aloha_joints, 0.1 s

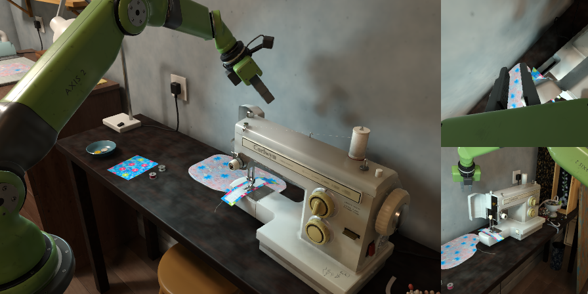R joints -58 51 57 159 -59 -98, 429 484 261, 61 11 -79, 18 -98 0, 22. Camera 301 -376 577, 0 89 -46, 100 -1 0
[-1.013, 0.898, 0.989, 2.778, -1.025, -1.719, 0.21]

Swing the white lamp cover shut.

[-1.010, 0.927, 1.004, 2.780, -0.993, -1.718, 0.21]
